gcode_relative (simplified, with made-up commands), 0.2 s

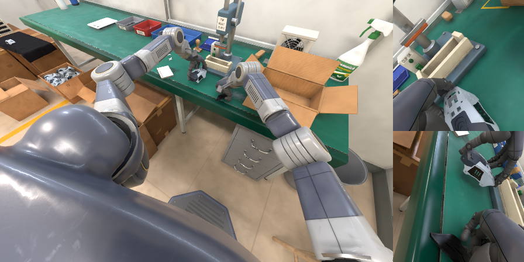R 622 209 -3, 14 -10 -98, 45 90 -3, 20, tips 17 22 106, 17 71 107, 6 43 71, -9 40 63, -22 40 57. L 664 406 39, 0 0 -100, -96 27 0, 96, tips 15 8 123, 22 -116 119, 3 -109 124, -12 -65 121, -29 -73 110. Camera 94 41 480, 46 30 -83, 54 -84 0

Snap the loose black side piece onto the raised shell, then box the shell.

T1 G91 G1 X0.0 Y0.0 Z0.0 A0.0 B0.0 C0.0 S19.7
T1 M100 (thumb) 0.0 2.6 -0.1
T1 M100 (index) 0.0 -2.8 -0.2
T1 M100 (ring) -0.5 0.0 2.1
T1 M100 (little) 0.4 -0.6 1.6
T2 G91 G1 X0.0 Y0.0 Z0.0 A0.0 B0.0 C0.0 S90.4
